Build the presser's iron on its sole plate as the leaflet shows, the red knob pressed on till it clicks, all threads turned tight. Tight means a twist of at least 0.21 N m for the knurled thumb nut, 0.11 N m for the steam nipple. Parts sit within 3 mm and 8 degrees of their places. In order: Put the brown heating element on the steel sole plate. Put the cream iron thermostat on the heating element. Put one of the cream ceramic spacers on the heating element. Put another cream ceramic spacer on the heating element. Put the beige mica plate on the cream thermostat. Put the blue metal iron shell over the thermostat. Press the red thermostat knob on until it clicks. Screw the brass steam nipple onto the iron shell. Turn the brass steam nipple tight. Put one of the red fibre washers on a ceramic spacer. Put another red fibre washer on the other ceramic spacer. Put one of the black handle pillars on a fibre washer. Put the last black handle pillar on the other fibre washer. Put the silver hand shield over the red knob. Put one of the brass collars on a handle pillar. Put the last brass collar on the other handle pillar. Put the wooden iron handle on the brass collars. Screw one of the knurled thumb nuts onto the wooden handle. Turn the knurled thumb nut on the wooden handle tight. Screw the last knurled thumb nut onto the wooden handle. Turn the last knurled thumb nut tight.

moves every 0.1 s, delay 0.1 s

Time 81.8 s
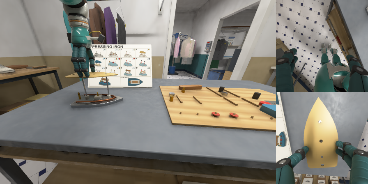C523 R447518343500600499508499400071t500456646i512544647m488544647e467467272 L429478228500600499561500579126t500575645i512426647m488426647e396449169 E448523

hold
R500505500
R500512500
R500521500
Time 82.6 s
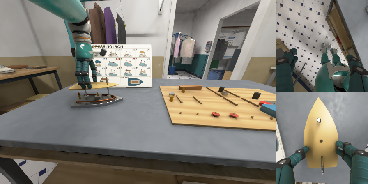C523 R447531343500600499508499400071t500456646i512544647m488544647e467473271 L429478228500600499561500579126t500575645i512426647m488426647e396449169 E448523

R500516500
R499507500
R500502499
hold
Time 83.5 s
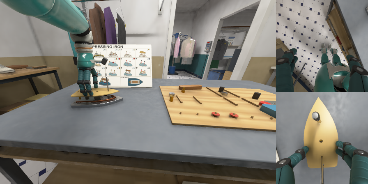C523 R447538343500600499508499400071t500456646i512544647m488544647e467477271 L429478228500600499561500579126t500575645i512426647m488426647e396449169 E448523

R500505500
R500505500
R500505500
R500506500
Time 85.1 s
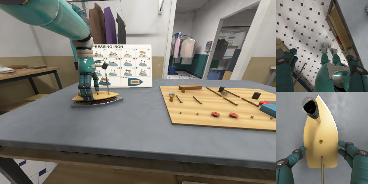C523 R447542343500600499508499400087t500447645i512551647m488551646e467479272 L429478229500600499561500579126t500575645i512426647m488426647e396449169 E448523

Rt500502500i500499500m500499500
hold
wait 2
R500491500
R501481500t500496500i500504500m500505500
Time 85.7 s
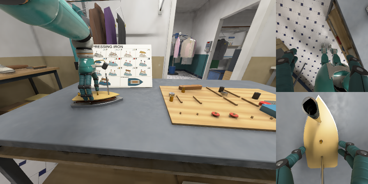C523 R447542343500600499508499400086t500448645i512551646m488550646e467479271 L429478229500600499561500579126t500575645i512426647m488426647e396449169 E448523

R509469499t500488500i500512500m500513500
R518462497t500487501i500515500m500516500
R525457495500501500500e498478490
R531458494t500494500i500506500e499478490
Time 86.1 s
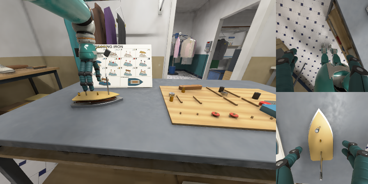C523 R454526342500600500507500400113t500435646i512565647m488565647e467471268 L429478228500600499561500579126t500575645i512426647m488426647e396449169 E448523

R538466492500501500500e499483490
R544478491e499484491
R549491491500501499500e500485492
R552500491500502499500e500491496
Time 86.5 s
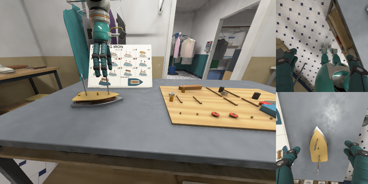C523 R469515339499600500506500400118t500432645i512567647m488567646e466466265 L429478229500600499561500579126t500575645i512426647m488426647e396450169 E448523

R554506490e500499500
R554508490499501499500e500502505
R553505491500502499500
R554506491
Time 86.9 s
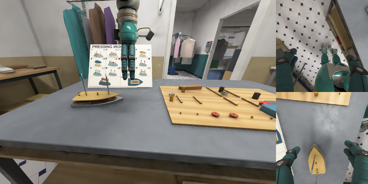C523 R493517335499600500504500400118t500432645i512567647m488567646e466463264 L429478228500600500561500579126t500575645i512426647m488426647e396449169 E448523

R554507490500501500500
R553507490499502500500
R553506491
R554506491500501499500e508497534
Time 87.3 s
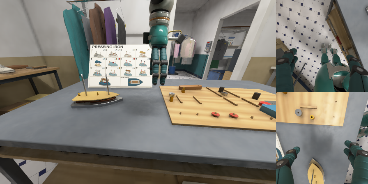C523 R516520330499600500502500400118t500432645i512567647m488567646e467464272 L429478228500600500561500579126t500575645i512426647m488426647e396449169 E448523

R553506490500501499500e511496539
R553506490500502499500e515498544
R553507490e520501549
R554506491500501500500e527500552
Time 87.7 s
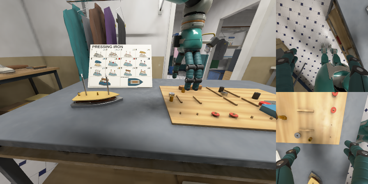C523 R539523326499600500499500400118t500432645i512567647m488567646e472463290 L428478229500600499561500579126t500575645i512426647m488426647e396450169 E448523

R554507490500501500500e534502554
R554506490500502499500e540502553
R554507490500502499500e545505551
R553506491
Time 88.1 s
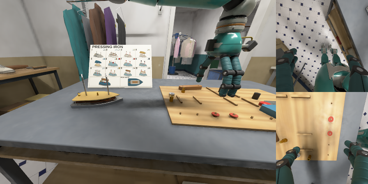C523 R563526322500600500497500400118t500432645i512567647m488567646e486463314 L429478228500600499561500579126t500575645i512426647m488426647e396450169 E448523

R553506490500501500500
R554506490
R554506490500502499500
R553506490
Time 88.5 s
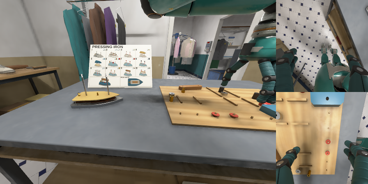C523 R589529317499600500495500400118t500432645i512567647m488567646e517465336 L429478228500600500561500579126t500575645i512426647m488426647e396450169 E448523

R553506490500502499500
R554506490
R554506490501501500500
R553506490501501500500
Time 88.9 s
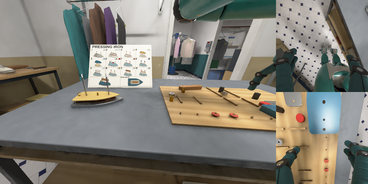C523 R610531314499600500493500400118t500432645i512567647m488567646e537466341 L429478228500600500561500579126t500575645i512426647m488426647e396450169 E448523

R550505491500502499500
R545505492
R535504493500501499500
R524502496
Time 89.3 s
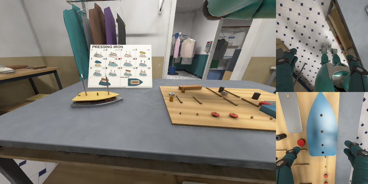C523 R631533310499600500491500400118t500432645i512567647m488567646e561464340 L429478228500600500561500579126t500575645i512426647m488426647e396450169 E448523

R512501498
hold
hold
hold
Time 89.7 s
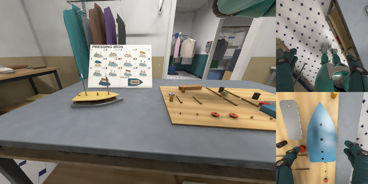C523 R635534309500600500491500400118t500432645i512567647m488567646e568463339 L428478228500600499561500579126t500575645i512426647m488426647e396450169 E448523

R498507500
R497515500
R497521500
R497522500
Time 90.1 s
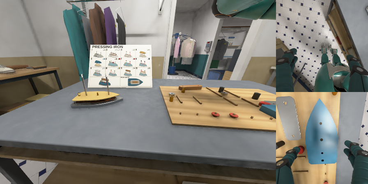C523 R634538309500600500491500400118t500432645i512567647m488567646e568463339 L429478228500600499561500579126t500575645i512426647m488426647e396450169 E448523

R498520500
R499516500
R500509501
hold
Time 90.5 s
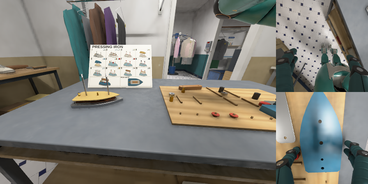C523 R634546309500600500491500400118t500432645i512567647m488567646e569464339 L429478228500600500561500579126t500575645i512426647m488426647e396450169 E448523

R500500500
Rt500506500i500496500m500495500
Rt500514500i500488500m500488500
Ri500488500m500488500
Rt500506500i500489500m500488500
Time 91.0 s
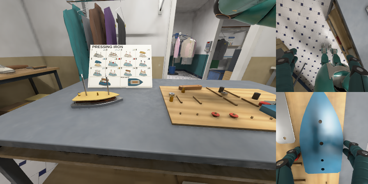C523 R634546309500600500491500400107t500438646i512562647m488562647e569464339 L429478228500600499561500579126t500575645i512426647m488426647e396450169 E448523

Rt500500502i500498501m500496501
Rt500512503i500490502m500489502
Rt500526502i500483502m500482502
Rt500529501i500481501m500480501
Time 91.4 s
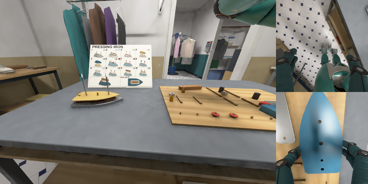C523 R634546309500600500491500400101t500439646i512557647m488557647e569464339 L429478228500600500561500579126t500575645i512426647m488426647e396450169 E448523

Rt500531499i500478500m500477500
hold
Rm500476500
Rt500529499
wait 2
R500495500
R500490500
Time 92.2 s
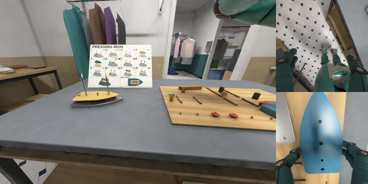C523 R634546309500600500491500400099t500440646i512557647m488557647e569464339 L429478228500600499561500579126t500575645i512426647m488426647e396450169 E448523

R500483499
R500479499
R500481500
R500486500
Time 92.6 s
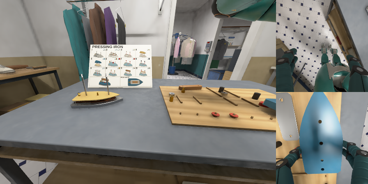C523 R634539309500600500491500400099t500440646i512557647m488557647e568463339 L429478228500600499561500579126t500575645i512426647m488426647e396449169 E448523

R500492500
hold
hold
hold
R492498501e490504503
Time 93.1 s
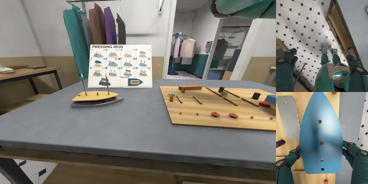C523 R633536309500600500491500400099t500440646i512557647m488557647e567463339 L429478228500600499561500579126t500575645i512426647m488426647e396450169 E448523

R483496503e481506505
R470494506500499500500
R459493508
R452492509500498500500
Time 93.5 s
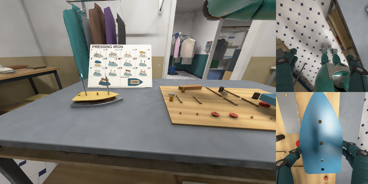C523 R626535310500600500491500400099t500440646i512557647m488557647e559465341 L429478229500600499561500579126t500575645i512426647m488426647e396450169 E448523

R449491509
R448490509500499500500
R448491509500499500500
R448491510500498501500
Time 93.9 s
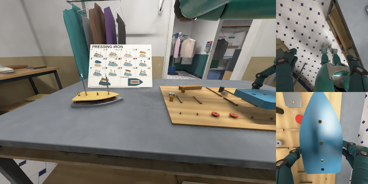C523 R602531315501600500494500400099t500440646i512557647m488557647e528465339 L429478228500600499561500579126t500575645i512426647m488426647e396449169 E448523

R448491510
R448491509500499500500
R448491509500498500500
R448491510
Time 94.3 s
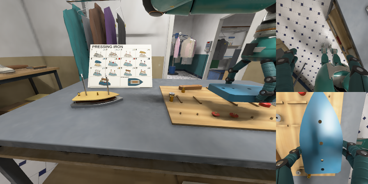C523 R582528318501600501495501400099t500440646i512557647m488557647e508463331 L429478228500600499561500579126t500575645i512426647m488426647e396449169 E448523

R448491510499499501500
R448491509499498501500
R448491509500498500500
R448491510
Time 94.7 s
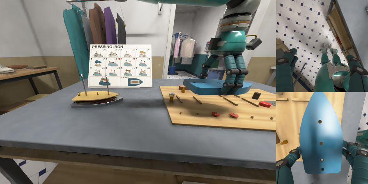C523 R556524323500600500498500400099t500440646i512557647m488557647e480461306 L429478229500600499561500579126t500575645i512426647m488426647e396449169 E448523

R448491510500499500500
R448490510500498501500
R448490510500498501500
R448491509
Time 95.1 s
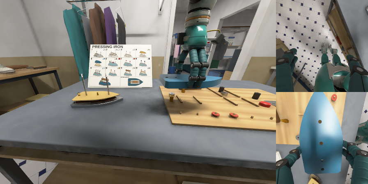C523 R536520327501600500500500400099t500440646i512557647m488557647e471461289 L429478228500600499561500579126t500575645i512426647m488426647e396449169 E448523

R448491509500499500500e491499462
R448491510500498500500e494498467
R448491510e496499473
R448492509500498501500e497500478
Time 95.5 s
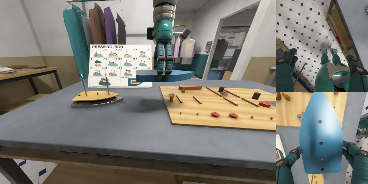C523 R511516331501600500503500400099t500440646i512557647m488557647e467462269 L429478228500600499561500579126t500575645i512426647m488426647e396449169 E448523

R448492509e498500483
R448493510e499500488
R448495510501498500500e500500492
R448498510
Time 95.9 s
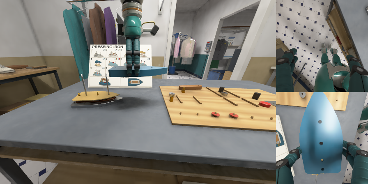C523 R491513335500600500504500400099t500440646i512557647m488557647e466462264 L429478228500600499561500579126t500575645i512426647m488426647e396449169 E448523

R447498510500498501500
R448499510
R449499510500499501500
R451499510501499500500
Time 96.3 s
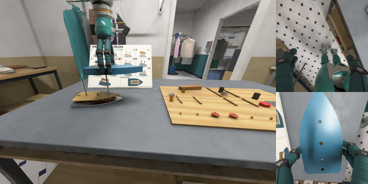C523 R468513339501600500507500400099t500440646i512557647m488557647e466463264 L429478228500600499561500579126t500575645i512426647m488426647e396450169 E448523

R456500509501499501500
R468505506500499501500
R481510504
R492514503
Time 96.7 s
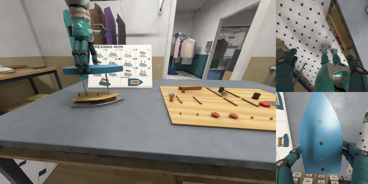C523 R448515342501600500509500400099t500440646i512557647m488557647e467464271 L429478228500600500561500579126t500575645i512426647m488426647e396450169 E448523

R498514502
R500509500
hold
hold
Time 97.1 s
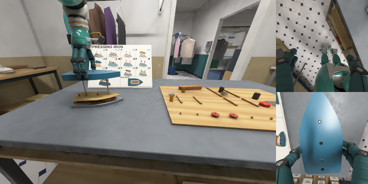C523 R447519343500600500509500400099t500440646i512557647m488557647e467466271 L429478228500600499561500579126t500575645i512426647m488426647e396450169 E448523

hold
R500500501
R500501501
R501503501
R501503500
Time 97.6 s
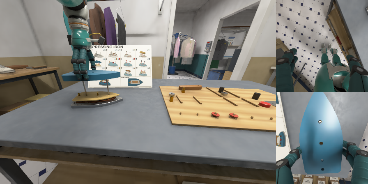C523 R447520343500600500509500400099t500440646i512557647m488557647e467467271 L429478228500600499561500579126t500575645i512426647m488426647e396450169 E448523

R500503500
R500503500
R500502500
hold
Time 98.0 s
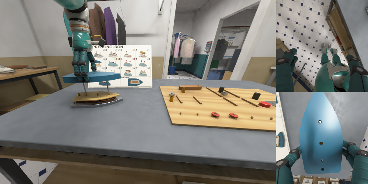C523 R447522343500600500509500400099t500440646i512557647m488557647e467467271 L429478228500600499561500579126t500575645i512426647m488426647e396450169 E448523

hold
R500506499
R500513499
R500521500
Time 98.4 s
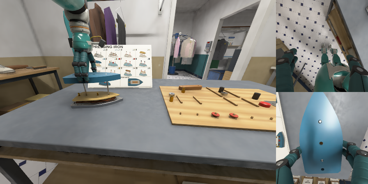C523 R447523343500600500509500400099t500440646i512557647m488557647e467468271 L429478228500600500561500579126t500575645i512426647m488426647e396450169 E448523

R500525501
R500529500e500511499
R500527500
R500522500
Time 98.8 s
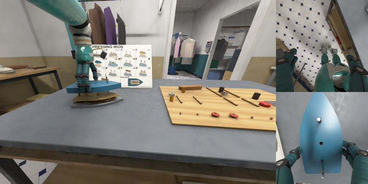C523 R447534343500600500509500400099t500440646i512557647m488557647e467473271 L429478229500600499561500579126t500575645i512426647m488426647e396450169 E448523

R500515500
R500508499
hold
hold
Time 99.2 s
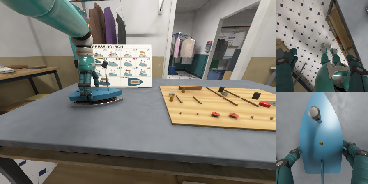C523 R447541343500600500509500400099t500440646i512557647m488557647e467476271 L429478228500600499561500579126t500575645i512426647m488426647e396449169 E448523

hold
R500500500
R500502500
R500504500
R500505500
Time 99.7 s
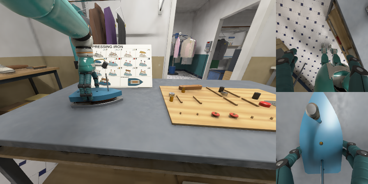C523 R447542343500600500509500400099t500440646i512557647m488557647e467476271 L429478228500600499561500579126t500575645i512426647m488426647e396449169 E448523

R500505500
R500505500
R500504500
hold
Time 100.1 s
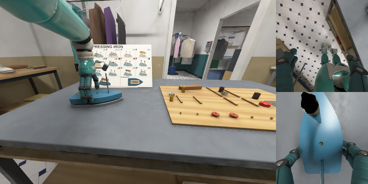C523 R447544343500600500509500400099t500440646i512557647m488557647e467478271 L429478228500600499561500579126t500575645i512426647m488426647e396449169 E448523

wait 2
R501500500t500515501i500489501m500488501
Rt500499500i500500501m500500501
Rt500499500i500502500m500502500
Rt500498500i500502500m500502500
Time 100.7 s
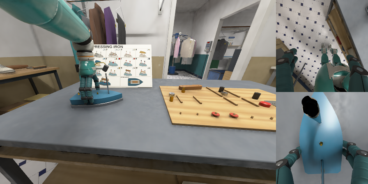C523 R447545343500600500509500400101t500439645i512558647m488558647e467478271 L429478228500600499561500579126t500575645i512426647m488426647e396449169 E448523

Rt500497500i500503500m500503500
Rt500495500i500505500m500505500
Rt500497500m500504500
Rt500499500i500502499
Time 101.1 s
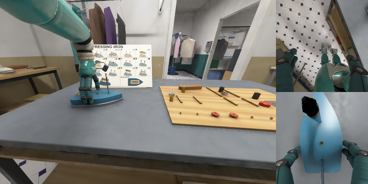C523 R447545343500600500509500400113t500434645i512564647m488564647e467478271 L429478229500600499561500579126t500575645i512426647m488426647e396449169 E448523

Rt500501500
hold
Rt500501500
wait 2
R500491500
R500481500t500504500i500495500m500497499
R504469500t500512500i500488500m500489499
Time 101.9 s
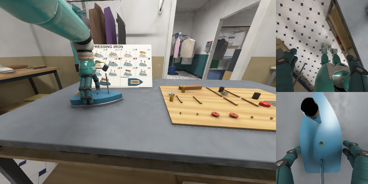C523 R447543343500600500509500400112t500435645i512564646m488564647e467477271 L429478229500600499561500579126t500575645i512426647m488426647e396449169 E448523

R510460499i500488500m500489500
R518454499t500509500i500488500m500488500
R526455498t500505500i500488500m500487500
R534462498500499500500t500504500i500488500m500488500
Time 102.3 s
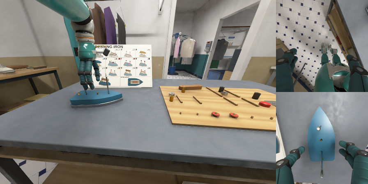C523 R451527343500600500509500400088t500446645i512551646m488552647e467470269 L429478228500600499561500579126t500575645i512426647m488426647e396449169 E448523

R541471497t500506500i500488500m500488500e500483494
R547486497t500508500i500488500m500488500e500489496
R552498497t500509500i500488500m500488500
R554507497t500509500i500494500m500489500
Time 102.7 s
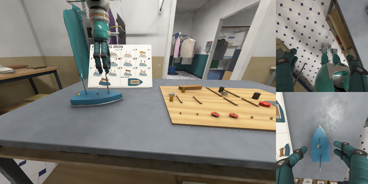C523 R468514342499600501509501400067t500453645i512537646m488538647e466463267 L429478228500600500561500579126t500575645i512426647m488426647e396449169 E448523

R553508497t500510500i500495500m500495500
R553508496t500512500i500496500m500496500
R553508496t500501500i500499500m500499500
R553508497t500506499i500493499m500493499
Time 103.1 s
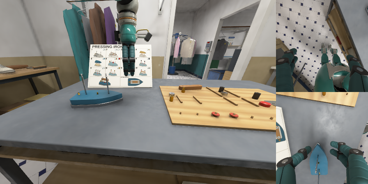C523 R492517340500600501509501400047t500465646i512529647m488528647e467464270 L429478228500600499561500579126t500575645i512426647m488426647e396449169 E448523

R553509497t500504500i500499500m500499500e505499524
R553509497
R553509497t500502500i500499500m500500499
R553509496t500502500i500501500m500501500
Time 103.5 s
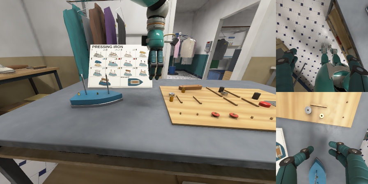C523 R518522339500600501509501400039t500470645i512526646m488526646e470465284 L429478228500600500561500579126t500575645i512426647m488426647e396449169 E448523

R553508496
R553508497500499500500
R553508497
R553509496
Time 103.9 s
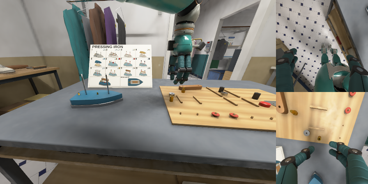C523 R538525337500600500510501400038t500472645i512527646m488526646e475466297 L429478228500600500561500579126t500575645i512426647m488426647e396450169 E448523

R553509496m500501500e533503544
R553508497
R554508497
R554509496
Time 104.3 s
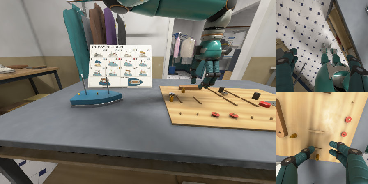C523 R564529336500600500510500401038t500472645i512527646m488527646e494469322 L429478228500600500561500579126t500575645i512426647m488426647e396450169 E448523

R553508496
R553508497
R553508497
R553508496
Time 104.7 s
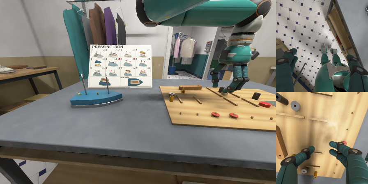C523 R588533334500600500510500401038t500472645i512527646m488527646e516472335 L429478228500600500561500579126t500575645i512426647m488426647e396450169 E448523

R553509496
R553509496500499500500
R552509497
R550509497
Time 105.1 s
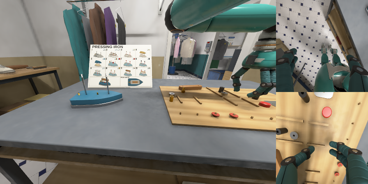C523 R608536333499600500511500401038t500472645i512527646m488527646e534474341 L429478228500600500561500579126t500575645i512426647m488426647e396450169 E448523

R546509497
R534507497
R522504498
R511502499
